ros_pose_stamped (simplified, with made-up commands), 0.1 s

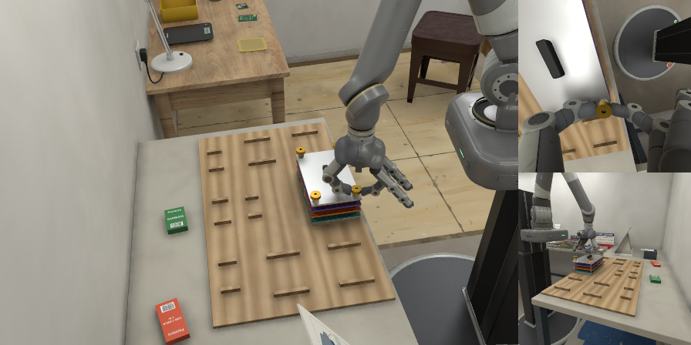R 398 94 95, 0 0 -100, -99 16 0, 18, tips 0 -23 156, 30 120 161, 0 18 159, -30 120 161. Base. Camera 560 1025 966, 6 -76 -65, -100 -2 -7
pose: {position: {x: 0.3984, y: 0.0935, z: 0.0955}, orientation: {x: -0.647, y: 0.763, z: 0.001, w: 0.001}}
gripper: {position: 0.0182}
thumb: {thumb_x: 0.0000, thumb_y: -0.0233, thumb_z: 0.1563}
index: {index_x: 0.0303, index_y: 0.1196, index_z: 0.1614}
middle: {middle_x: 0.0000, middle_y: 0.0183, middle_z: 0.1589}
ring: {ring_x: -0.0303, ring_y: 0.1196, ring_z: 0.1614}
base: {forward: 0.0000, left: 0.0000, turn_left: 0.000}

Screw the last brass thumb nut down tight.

pose: {position: {x: 0.3988, y: 0.0939, z: 0.0964}, orientation: {x: -0.463, y: 0.886, z: 0.000, w: 0.001}}
gripper: {position: 0.0032}
thumb: {thumb_x: 0.0000, thumb_y: -0.0073, thumb_z: 0.1483}
index: {index_x: 0.0303, index_y: 0.1119, index_z: 0.1672}
middle: {middle_x: 0.0000, middle_y: -0.0070, middle_z: 0.1428}
ring: {ring_x: -0.0303, ring_y: 0.1119, ring_z: 0.1672}
base: {forward: -0.0001, left: 0.0000, turn_left: 0.000}
